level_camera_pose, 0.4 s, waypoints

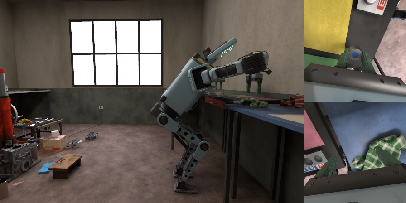R 695 52 1043, 0 100 0, -9 0 -100, 110. L 716 47 1642, 0 100 0, -100 0 4, 34. Base. Camera 921, 0 11 99, 100 0 0
R674513511500600500491500400110 L679512661500600500400500504034 B500500500

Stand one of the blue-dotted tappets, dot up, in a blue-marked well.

L677511627500600499400500504030
